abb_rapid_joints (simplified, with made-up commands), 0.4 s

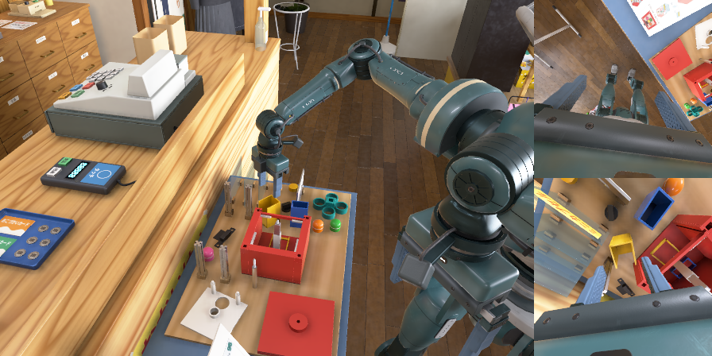R joints 31 96 -57 98 -88 63 -10, 320 -546 143, 0 0 -100, -22 97 0, 58. L joints 112 30 -82 99 -68 105 -106, 406 94 448, 0 0 -100, 0 -100 0, 110. Torso joints 489. Base. Camera 717 275 876, -34 -72 -61, -91 42 1
T_ROB_R: MoveAbsJ [31.3,96.3,-57.5,97.8,-87.8,63.5,-10.2], v10, fine, tool0;
T_ROB_R: g_MoveTo 57.7;
T_ROB_L: MoveAbsJ [111.9,29.6,-81.7,99.1,-67.5,105.2,-106.0], v10, fine, tool0;
T_ROB_L: g_MoveTo 110.0;
Set_torso [488.7];
Set_base [0.0,0.0,0.0];

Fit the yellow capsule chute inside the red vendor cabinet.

T_ROB_R: MoveAbsJ [29.5,93.2,-59.1,95.3,-89.8,60.1,-9.9], v80, fine, tool0;
Set_base [0.0,-0.1,0.0];
